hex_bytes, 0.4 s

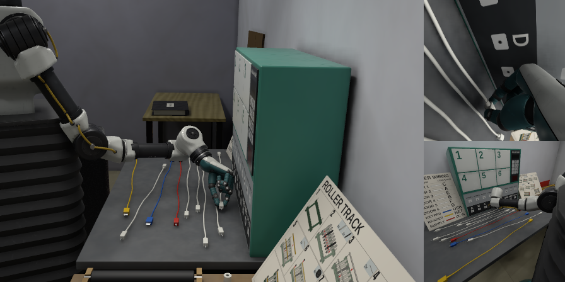R 40 539 1170, 0 78 -62, 100 1 1, 0, tips 14 37 125, 15 59 127, 6 44 67, -10 40 59, -21 40 53. Base. Camera 1386, 1 28 96, 100 -2 0

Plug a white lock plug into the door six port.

5EC84F7446DE9DC56FFFF7F17A68267F38578278028107D580180B7EC7F78167E6800800800
